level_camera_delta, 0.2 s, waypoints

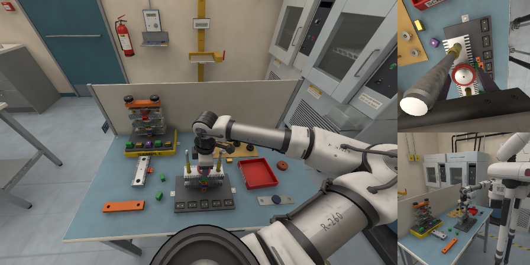R 21 498 322, 0 100 1, 6 1 -100, 62. Base. Camera 645, 0 69 72, 100 0 0

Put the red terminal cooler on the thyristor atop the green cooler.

R493414501500500500539 B500500500
